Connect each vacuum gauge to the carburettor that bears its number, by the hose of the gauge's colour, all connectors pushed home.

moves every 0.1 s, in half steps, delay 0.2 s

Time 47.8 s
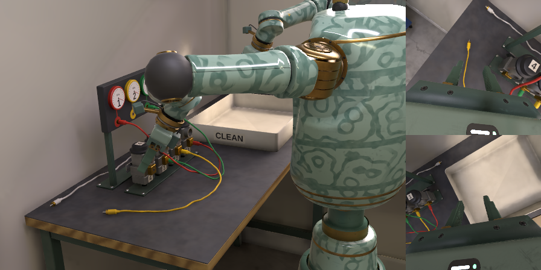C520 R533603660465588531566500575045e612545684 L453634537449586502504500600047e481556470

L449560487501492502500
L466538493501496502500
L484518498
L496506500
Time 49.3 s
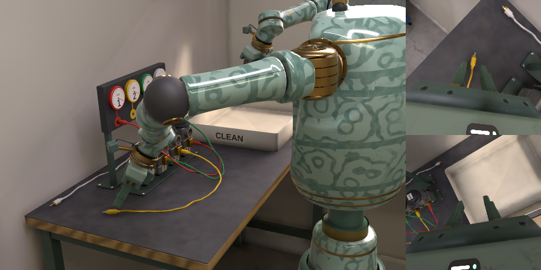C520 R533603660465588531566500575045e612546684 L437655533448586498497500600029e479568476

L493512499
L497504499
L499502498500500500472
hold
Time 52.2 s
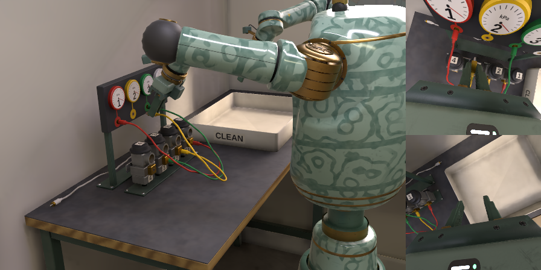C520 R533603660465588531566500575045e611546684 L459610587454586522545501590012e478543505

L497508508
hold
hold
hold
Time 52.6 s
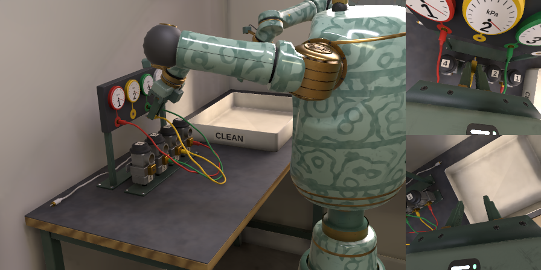C520 R533603660465588531566500575045e612546684 L459613590454586523545500589012e478545508

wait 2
L486498508
L470498515
L461500521499502498500
L463500520
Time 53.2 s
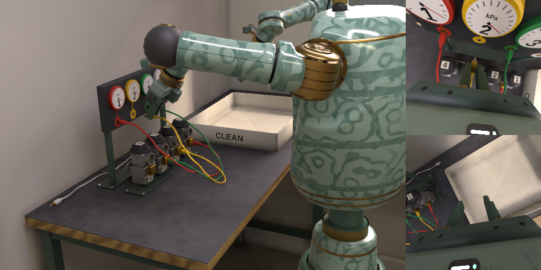C520 R533603660465588531566500575045e612546684 L455613592454586523545500589012e478546509

L473498514
L484496507
L489498505
L491498504
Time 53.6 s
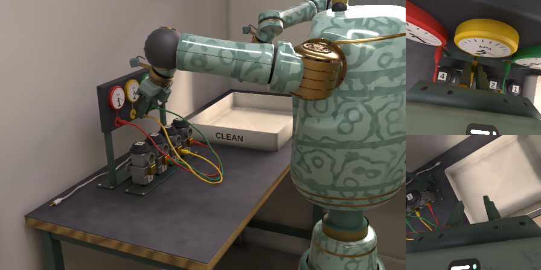C520 R533603660465588531566500575045e612546684 L449613595455586523546500589012e478548512

L491500504
L492498506
hold
hold
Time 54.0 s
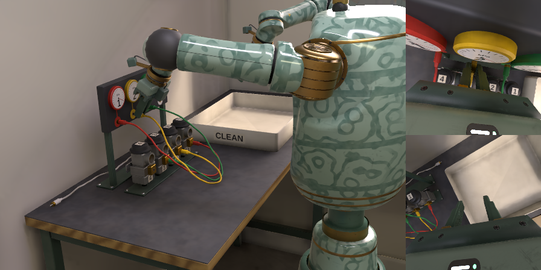C520 R533603660465588531566500575045e612546684 L448613596455586523546500589012e478548513

hold
L485500506502500504500
L478500510
L472500510502500505500
L466500513505500507500
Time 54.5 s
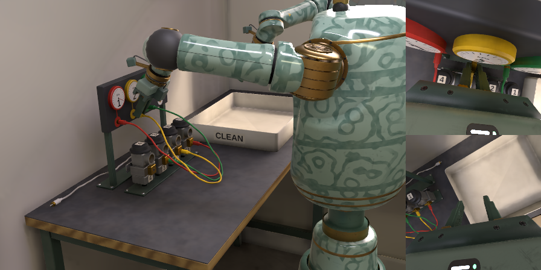C520 R533603660465588531566500575045e612546684 L448613596455586522546501589012e478548514

hold
hold
hold
hold
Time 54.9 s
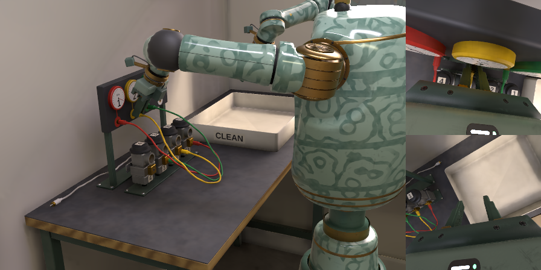C520 R534602660465588531566500575045e612546684 L447613596455586523546500589012e478549514

L486500504502500504500
L499500498501500502534
L501500497
hold
hold
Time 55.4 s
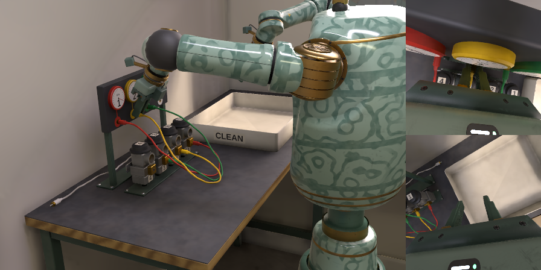C520 R532603660465588531566500575045e611546684 L446613597455586523546500589044e478548513

L504496498
L509486496
L517472488
Re500498500 L528466470e502466471
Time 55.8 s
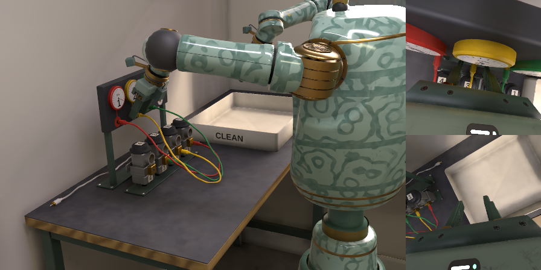C520 R533603660465588531566500575045e612546684 L447613596455586523546500589046e478548513

L539468448500498500500
L545478424499494498500
L546490406499488498500
L537498394498480496500
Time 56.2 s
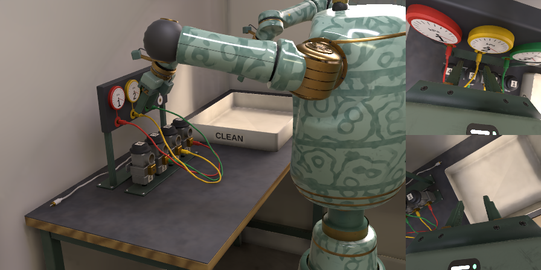C520 R533603660465588531566500575045e612545684 L453606589454586523545500589046e478542507

L524504391498474496500
L510508389498472495500
L494514387498472495500
L480520389498472495500
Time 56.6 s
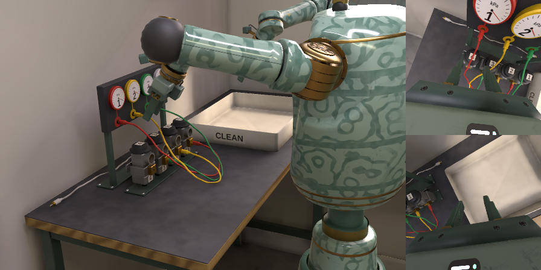C520 R533603660465588531566500575045e612545684 L460606564453587515529500596046e480540486

L472522390498472495500
L461526397500472496500e523518429
L454530404500470496500
L443538414500470496500
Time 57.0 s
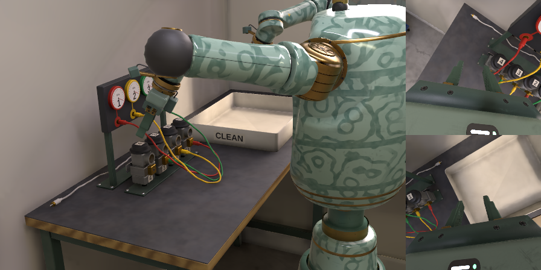C520 R533603660465588531566500575045e612546684 L454611542454589505510500600046e484543469

L435546426498472496500
L426554441498472496500
L422558456500472496500
L419562470500474496500
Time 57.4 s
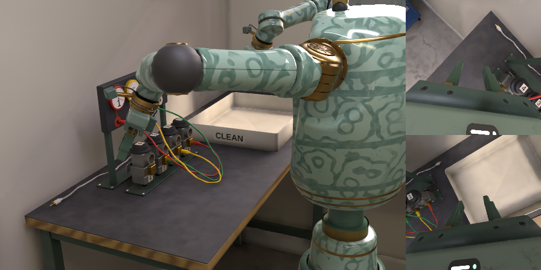C520 R533603660465588531566500575045e612546684 L441620525457590495489500599046e486550462

L417564480500474496500
L416564487501472497500
L416564493503472497500
L417566495503474497500
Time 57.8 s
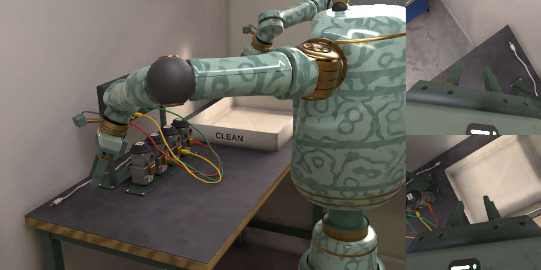C520 R533603660465588531566500575045e612546684 L423634520462592487469501595046e481557470

L421560495504476498500
L437548497502482499500
L459532501500490500500
L480516504501496502500
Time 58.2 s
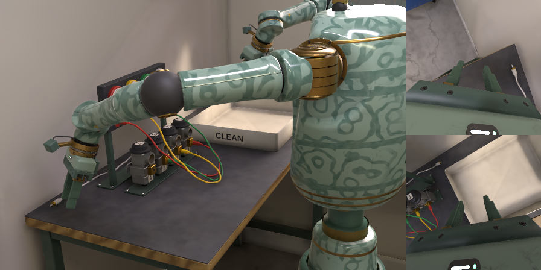C520 R533603660465588531566500575045e612546684 L408646518467593482453501588046e477566485

hold
L499498503
hold
B500500499
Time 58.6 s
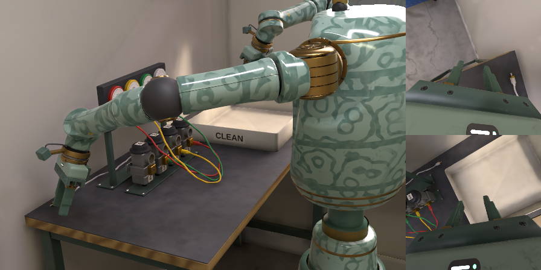C520 R533603660465588531566500575045e611546684 L405649518467593482451500587046e477569488

B501502489
B503506471
B505510455
B506511449
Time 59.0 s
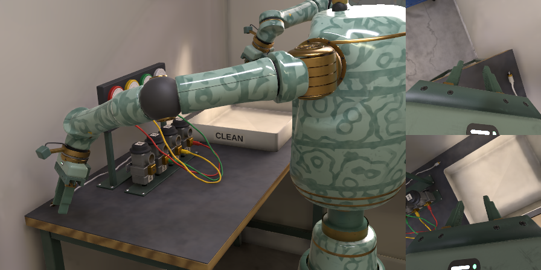C520 R536603661466588532569500572045e616546682 L403648524466593483455500589046e474569492

B505510453
B503507467
hold
hold
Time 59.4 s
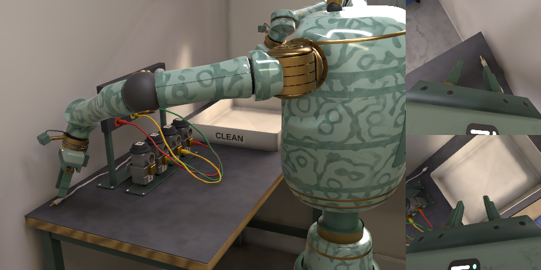C520 R547603665470588536578500563045e629546676 L398649546465593487467500594046e464569505

hold
hold
hold
hold
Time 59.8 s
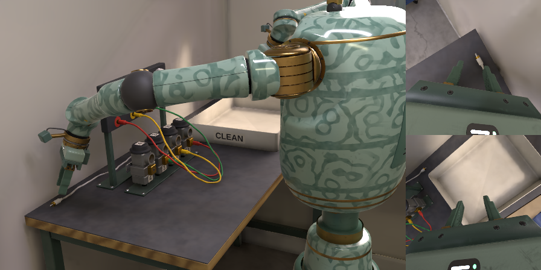C520 R548603665471588537578500563045e629546675 L398649547464593487467500594046e464569506

L492514508499500503500
L483528516498500505500
L478542520498500505500
L476544519498500505500
L482536508
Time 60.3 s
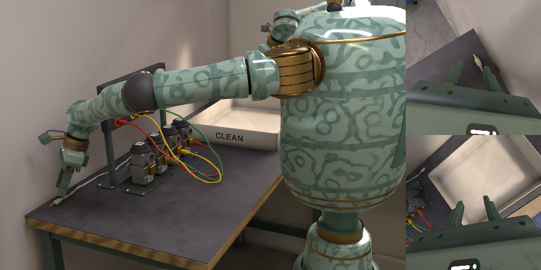C520 R548603665471588537578500563045e629546675 L396652548463592487467500594046e464572509

L487526501
L493514499
L498506501501502502500
L500500500
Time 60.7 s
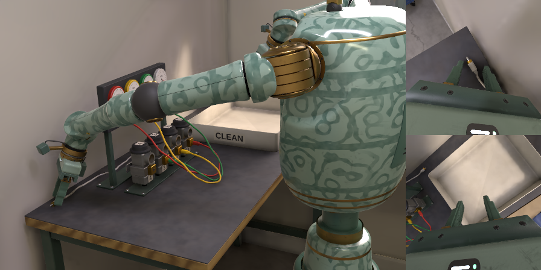C520 R548603665471588537578500563045e629546675 L392660550461591486467500594046e468580520

hold
hold
L499500498500498500460
L499500498500498500460
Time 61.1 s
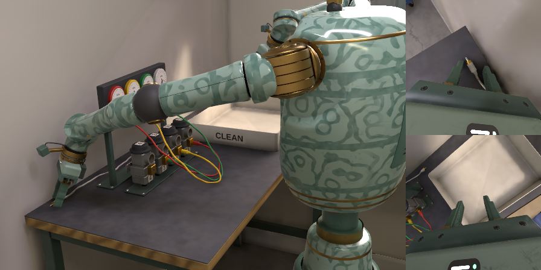C520 R548603665471588537578500563045e629546675 L392660551460591486468500595046e468580520

L500500500500500500460
L500500500500502500493
L500500500500500500494
L502500499500500500494
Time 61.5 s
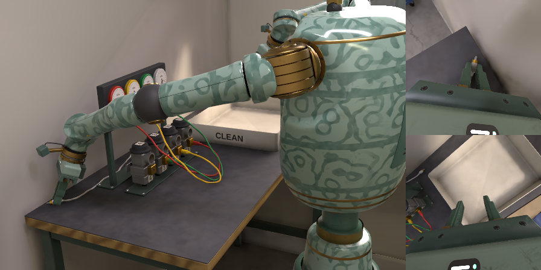C520 R548603665471588537578500563045e629546675 L392660550460591486467500594012e468580520

L502500499500500500494
hold
hold
hold
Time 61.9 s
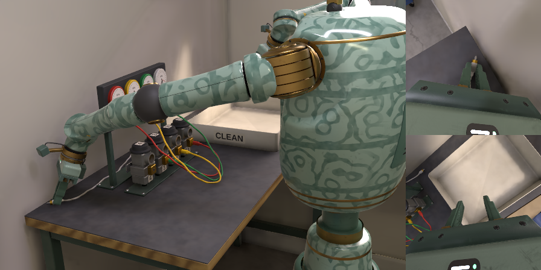C520 R548603665471588537578500563045e629546675 L392660550460591486467500595012e468580520

hold
L494486481
L487472460
L486454432
L495446413500498500500
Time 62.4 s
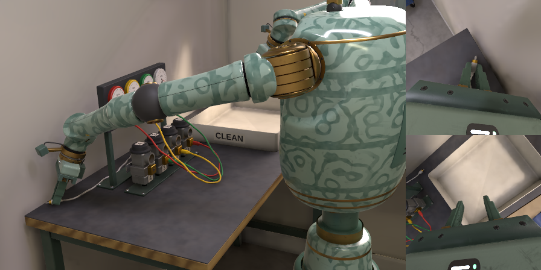C520 R548603665471588536578500563045e629546675 L391657547460591486467500594012e466578516

L508442403500494500500
L517442399500492500500
L523444398500492500500
L526444399500490500500
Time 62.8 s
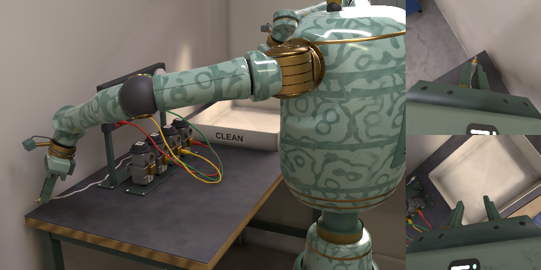C520 R548603665471588537578500563045e629546675 L391648530460590485465500594012e464570499

L528446398499490498500
L528446398499490498500
L528446398499490498500
L529444398500490500500
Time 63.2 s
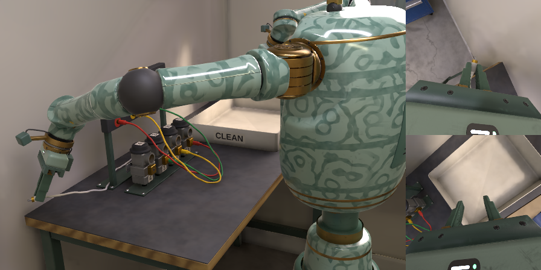C520 R548603665471588536578500563045e629546675 L396636510461590483459500591012e468562477

L528446398500490500500
L528446398500490500500
L528446398499490498500
L528446400499490498500
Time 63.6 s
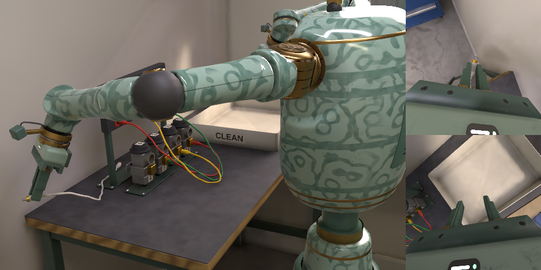C520 R548603665471588537578500563045e629546675 L402623486462590480452499588012e480559455

L527446401500490500500
L526448406500490500500
L519460424499492498500
L514472446
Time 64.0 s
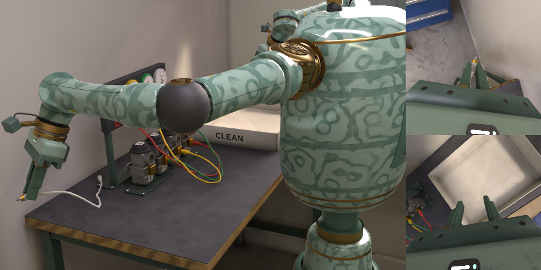C520 R548603665471588537578500563045e629546675 L408612466464591478446499584012e491561443

L506484473
L502494490498498501500
hold
hold
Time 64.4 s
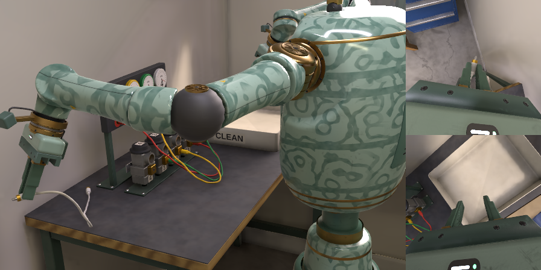C520 R548603665471588537578500563045e629546675 L410608459465591477445500583012e494562441

hold
B500499503
L501498502 B498496516
B496492533
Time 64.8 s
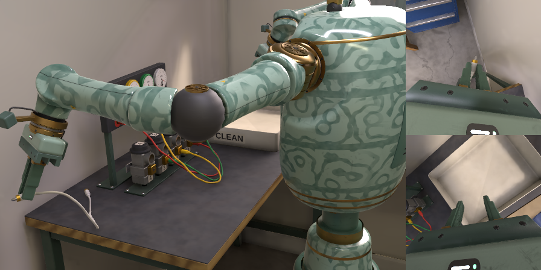C520 R548603665471588537578500563045e629546675 L410608459465591476444500583012e494562441

B495489547
B495489550
B496490543
B498494527
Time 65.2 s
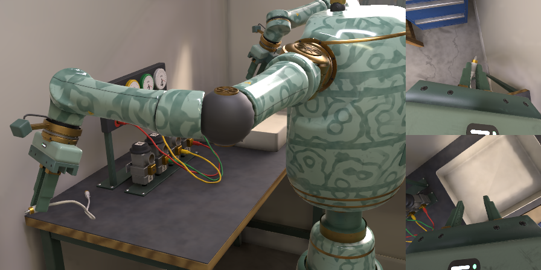C520 R538603662466588533570500572045e617546682 L425608441468591472435500576012e511562432

hold
hold
hold
hold
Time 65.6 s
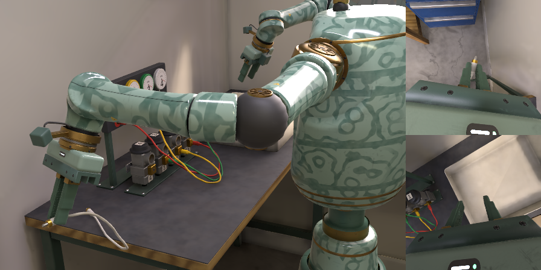C520 R533603660465588531566500575045e612546684 L431608434469591471431500573012e518562430

hold
hold
hold
hold
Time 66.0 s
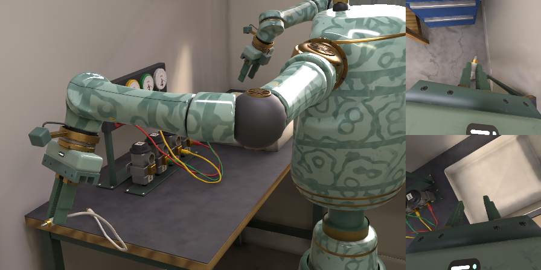C520 R533603660465588531566500575045e612546684 L431608434469591471431500573012e518562430

hold
L509498520500502500500
L517496545500506500500
L528496573500512500500
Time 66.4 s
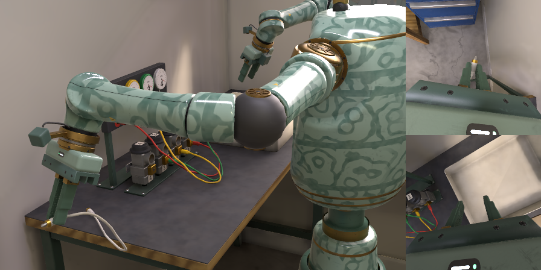C520 R533603660465588531566500575045e612546684 L432608435469591471432500573012e518562430

L534496592500516500500
L538496601500518500500
L540494607500520500500
L540496607500520500500
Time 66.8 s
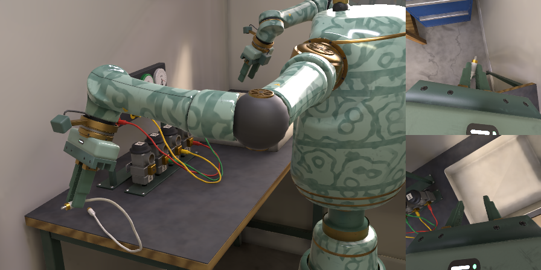C520 R533603660465588531566500575045e612546684 L438607453466590474439500580012e518562429

L540496607500520500500
L540496607500518500500
L540496607500520500500
L538496608500520500500
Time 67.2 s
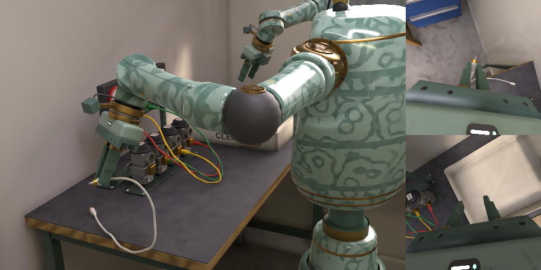C520 R533603660465588531566500575045e612546684 L447607475462590478451500587012e514560432

L541496609500520500500
Re499500498 L543496608500520500500e447474543
L544498605501520502500
L544496605501520502500
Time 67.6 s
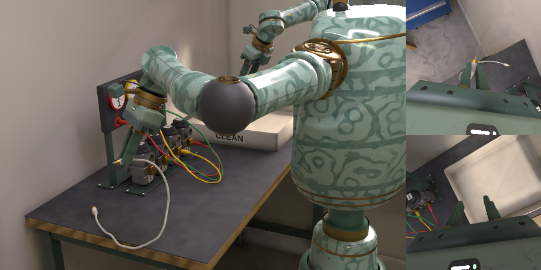C520 R533603660465588531567500575045e612546684 L454606495459590483462501593012e507558437

L546498604500520500500
L547498604500520500500
L550500605500520500500
L551500602502520499500
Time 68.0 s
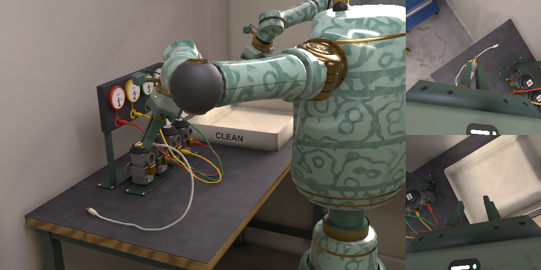C520 R533603660465588531567500575045e612545684 L465606519456589489477501597012e491552453

L549500603502520499500e454480601
L549498603500520500500
L550498605501520502500
L552500604503520501500
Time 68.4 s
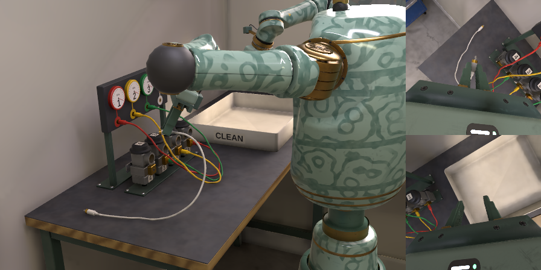C520 R533603660465588531567500575045e612545684 L475606541455589495491501600012e481548474

L551500602502520499500
L551498602500520500500
L548498601501518502500
L544500605501520502500
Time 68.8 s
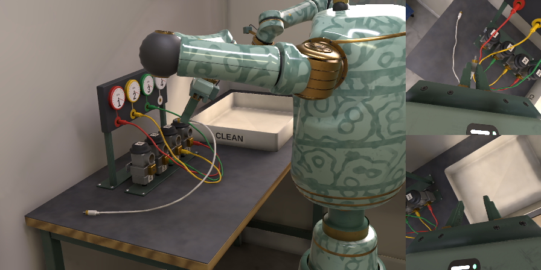C520 R533603660465588531567500575045e612545684 L486606563454589502505501600012e477546498

L536500607502520499500
L519500609502520499500
L499500612503520501500
L473500608501520502500
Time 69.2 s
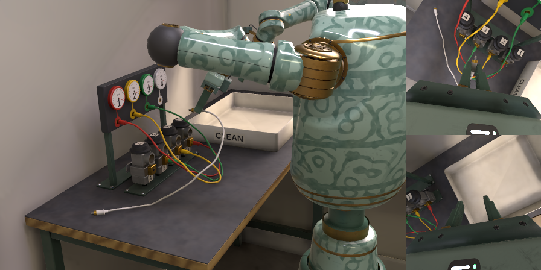C520 R533603660465588531567500575045e612545684 L493606585454589508519501598012e480546520

L453500603501520502500
L441502595503520501500
L441504589503520501500
L451516583501520502500
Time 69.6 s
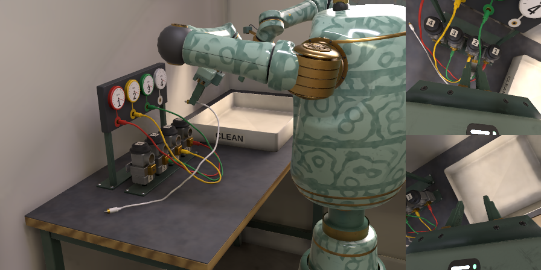C520 R533603660465588531567500575045e612545684 L487606604455588514531501595012e483548530

L467524573501520502500
L478528555503514501500
L486522539503506501500
L491514519
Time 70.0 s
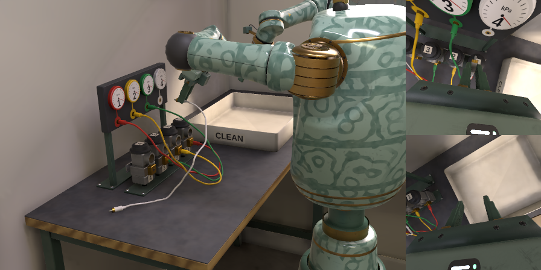C520 R533603660465588531567500575045e612545684 L478611622458588520544500590012e488555540

L497506508501502502500
hold
hold
hold
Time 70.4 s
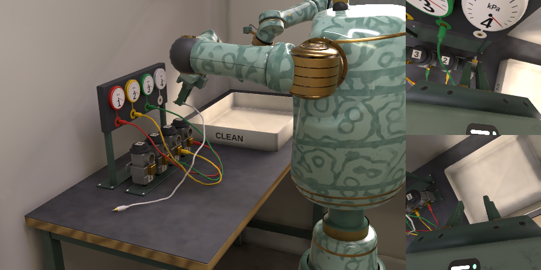C520 R533603660465588531566500575045e612545684 L478614625457588522545500589012e489557542

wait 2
L484498507498500496500
L465498515496500491500
L457498521495500489500
L459498520497502493500
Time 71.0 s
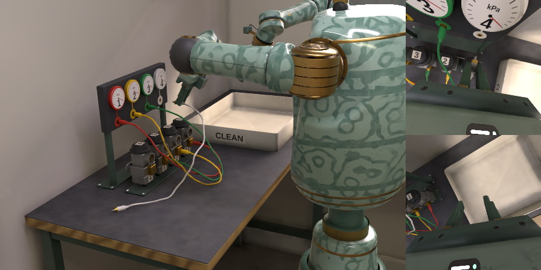C520 R533603660465588531566500575045e612545684 L476613625458588521545500589012e489557542

L471496515
L484496507500500500500
L492498506
L492500506
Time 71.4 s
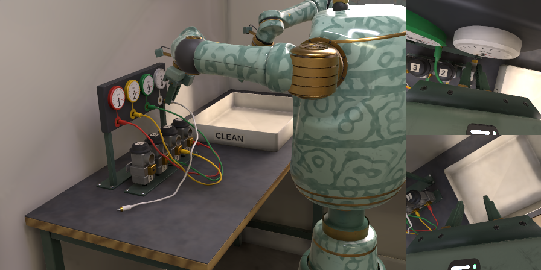C520 R533603660465588531566500575045e612545684 L468613630463591519546500589012e492558547

L491500504
L488498503
L491500504
hold
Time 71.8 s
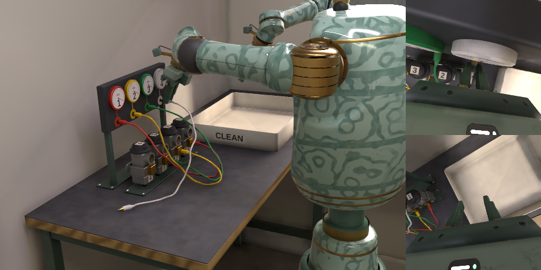C520 R534603660465588531566500575045e612545684 L466613630463591519546500589012e493558548

hold
L485500506
L478502510502500504500
L473502512502500505500
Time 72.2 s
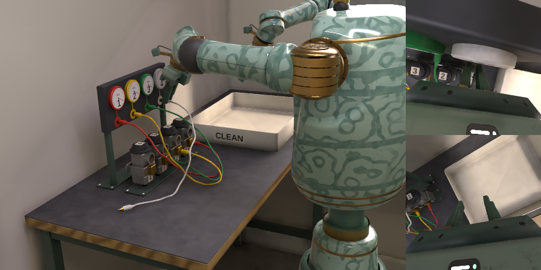C520 R534603660465588531566500575045e612545684 L466613630464591519546500589012e493558548

L468502512503500507500
L474502509
hold
hold
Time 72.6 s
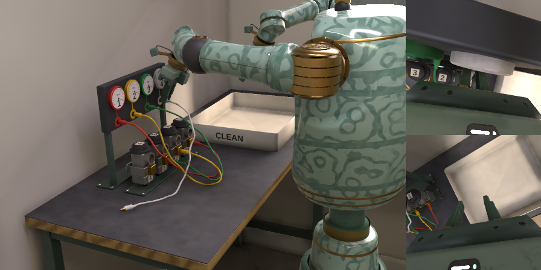C520 R534602660465588531566500575045e612545684 L465613631464591518545500589012e495559550

hold
L486502504502502505500
L497500499502502504534
L499500498
hold
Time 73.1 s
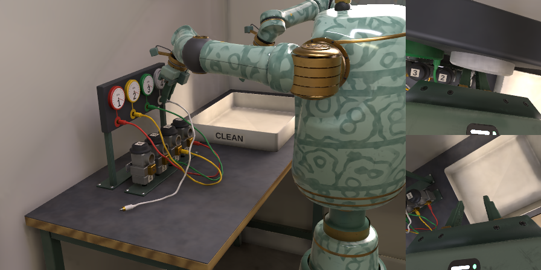C520 R534603660465588531566500575045e612545684 L465613631464591518546500589012e495559550

hold
L505496498
L509484496
L517470488
